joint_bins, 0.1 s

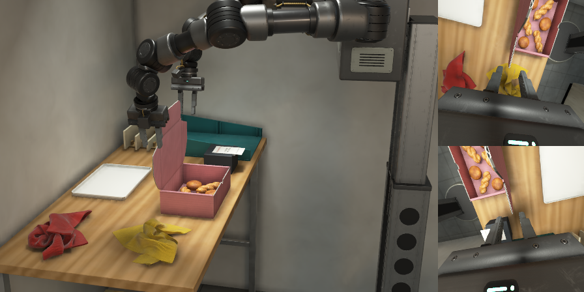R joints 94 5 -128 60 -48 26 -112, 647 -104 259, 1 18 -98, 100 -7 0, 35. L joints 93 19 -133 50 -46 40 -140, 672 275 262, -2 -26 -97, -100 7 0, 35. Torso joints 945. Base. Camera 208 1891 828, 15 -93 -33, -99 -16 0

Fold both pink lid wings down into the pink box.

128 128 128 128 128 128 128 80 128 128 128 129 128 127 128 81 128 128 128 128
